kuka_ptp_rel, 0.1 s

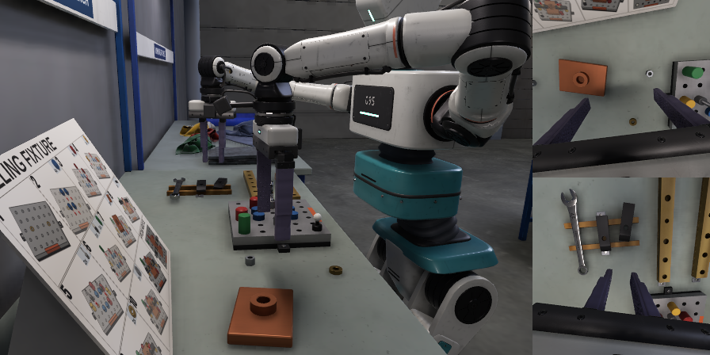R joints 97 46 -84 89 -85 101 -28, 505 -262 127, 0 0 -100, -95 31 0, 37. L joints 129 49 -125 102 -67 82 -136, 454 270 127, 0 0 -100, 0 -100 0, 128. Torso joints 332. Base. Camera 616 931 372, -21 -95 -25, -98 22 2

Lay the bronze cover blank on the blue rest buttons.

R: PTP_REL {A1 -0.04, A2 -0.06, A3 -0.02, A4 -0.15, A5 -0.03, A6 -0.04, A7 -0.10}
L: PTP_REL {A1 0.00, A2 0.03, A3 -0.01, A4 -0.03, A5 -0.01, A6 0.05, A7 -0.05}
SET_base({forward 3.6, left -0.6, turn_left -0.60})
